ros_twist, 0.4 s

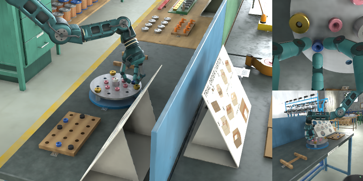R 578 -118 69, 0 0 -100, -32 95 0, 22, tips 0 -20 152, 17 10 151, -16 9 152. Base. Camera -131 -1537 940, 39 77 -50, 89 -45 1

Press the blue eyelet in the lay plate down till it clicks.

twist: {linear: {x: 0.000, y: 0.000, z: 0.005}, angular: {x: 0.00, y: 0.00, z: 0.00}}
gripper: {position: 0.027}
thumb: {thumb_x: 0.000, thumb_y: -0.004, thumb_z: 0.000}
index: {index_x: 0.006, index_y: 0.003, index_z: 0.003}
middle: {middle_x: -0.004, middle_y: 0.003, middle_z: 0.002}
cmd_vel: {linear: {x: 0.000, y: 0.000}, angular: {z: 0.000}}
